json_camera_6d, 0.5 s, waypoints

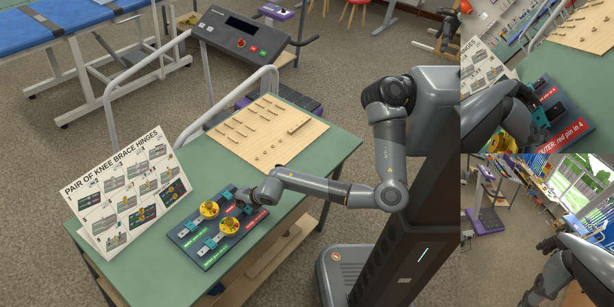R 819 -429 1400, 0 72 69, 34 -66 68, 96, tips 17 -13 122, 29 106 123, 6 107 125, -18 107 121. L 63 201 1347, -1 72 70, 70 50 -50, 43, tips 16 -13 124, 26 -73 124, 6 -72 125, -14 -43 57. Base. Camera 1142, 0 -72 -70
{"right": {"position": [0.819, -0.429, 1.400], "rotation": [-0.942, -0.230, 0.245, 0.336, -0.655, 0.677], "gripper": 0.096, "thumb": [0.017, -0.013, 0.122], "index": [0.029, 0.106, 0.123], "middle": [0.006, 0.107, 0.125], "ring": [-0.018, 0.107, 0.121]}, "left": {"position": [0.063, 0.201, 1.347], "rotation": [0.711, -0.483, 0.510, 0.703, 0.505, -0.502], "gripper": 0.043, "thumb": [0.016, -0.013, 0.124], "index": [0.026, -0.073, 0.124], "middle": [0.006, -0.072, 0.125], "ring": [-0.014, -0.043, 0.057]}, "base": [0.000, 0.000, 0.000]}

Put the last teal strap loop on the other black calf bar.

{"right": {"position": [0.819, -0.429, 1.400], "rotation": [-0.942, -0.230, 0.244, 0.336, -0.655, 0.677], "gripper": 0.096, "thumb": [0.017, -0.013, 0.122], "index": [0.029, 0.106, 0.124], "middle": [0.006, 0.107, 0.125], "ring": [-0.018, 0.107, 0.121]}, "left": {"position": [0.063, 0.203, 1.350], "rotation": [0.711, -0.483, 0.510, 0.703, 0.504, -0.502], "gripper": 0.028, "thumb": [0.017, -0.021, 0.123], "index": [0.026, -0.069, 0.123], "middle": [0.006, -0.069, 0.124], "ring": [-0.013, -0.043, 0.056]}, "base": [0.000, 0.000, 0.000]}
